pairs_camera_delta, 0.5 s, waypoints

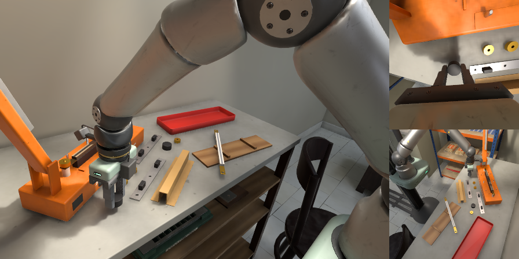R -188 160 580, -13 88 45, 31 -40 87, 32. Base. Camera 465, 13 -88 -45

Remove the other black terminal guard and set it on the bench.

position x=+0 y=+19 z=+9 rotation rx=-0.2 ry=+0.9 rz=+0.4 grip=+12 | base forward=+0 left=+0 turn_left=+0.0
